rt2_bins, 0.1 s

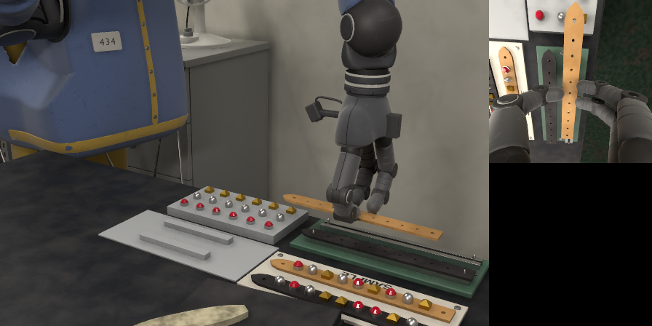R 871 -117 46, -1 0 -100, -18 98 0, 18, tips 0 -22 159, 15 19 161, -15 19 160. Base. Camera 1313 -801 396, -66 68 -32, 72 70 0

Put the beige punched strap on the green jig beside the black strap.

0 130 129 127 128 128 128 249 128 128 128 128 128 128 128 128 128 128 128 128
